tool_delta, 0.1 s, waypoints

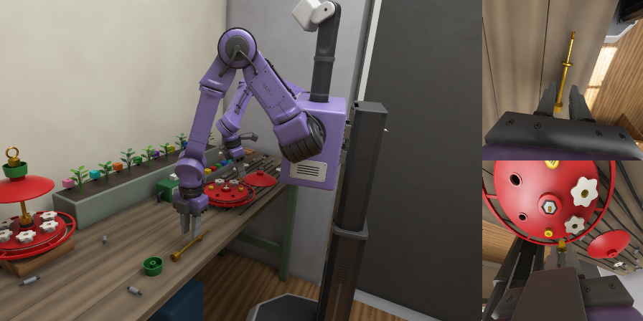R 25 468 1170, 29 95 11, -31 -2 95, 16. L -125 521 813, 0 100 0, 88 0 -48, 28. Base. Camera 1381, 2 33 94, 100 -5 0

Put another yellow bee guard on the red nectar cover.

R541453495502501500484 L500500500500500501500 B500500500
